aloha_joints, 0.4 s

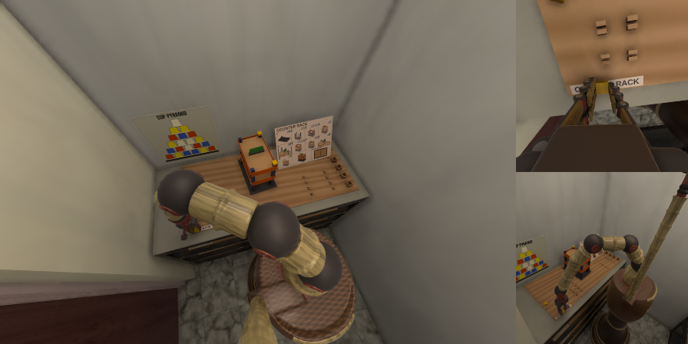R joints -53 41 38 79 0 22 59, 378 456 32, 0 0 -100, -11 -99 0, 25. Torso joints 397. Base. Camera 43 181 1053, 51 -14 -85, -26 -96 1
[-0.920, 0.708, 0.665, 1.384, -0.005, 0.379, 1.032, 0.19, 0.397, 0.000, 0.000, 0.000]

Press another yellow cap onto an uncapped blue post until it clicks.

[-0.905, 0.613, 0.661, 1.451, -0.003, 0.411, 1.015, 0.00, 0.397, 0.000, 0.000, 0.000]
